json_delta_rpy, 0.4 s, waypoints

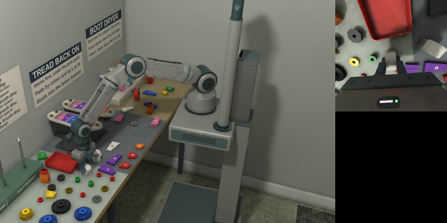R 498 450 39, 0 0 -100, -24 -97 0, 26. Base. Camera -201 1641 1174, 22 -82 -52, -96 -27 3

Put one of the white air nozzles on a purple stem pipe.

{"arm": {"position": {"x": 0.5, "y": -1.2, "z": 34.9}, "grip": 0.00}, "base": {"forward": -0.1, "left": 0.0, "turn_left": 0.0}}
